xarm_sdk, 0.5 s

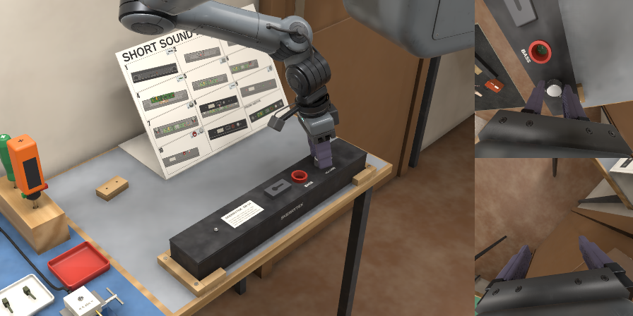R 580 -330 237, 0 0 -100, 36 93 0, 94. L 233 37 87, -4 -21 -98, 98 -20 0, 36. Base. Camera -632 662 835, 73 -36 -58, -44 -90 0
right.set_servo_cartesian([580.4, -330.1, 237.1, 179.9, 0.0, 159.0])
right.set_gripper_position(850)
left.set_servo_cartesian([232.6, 37.4, 86.5, -179.8, 12.4, 78.8])
left.set_gripper_position(326)
base.move(0.0, 0.0, 0.0)

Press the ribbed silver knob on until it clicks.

right.set_servo_cartesian([580.6, -330.3, 237.1, 179.9, -0.1, 159.0])
left.set_servo_cartesian([233.2, 35.1, 99.6, -179.9, 0.1, 78.7])
left.set_gripper_position(118)
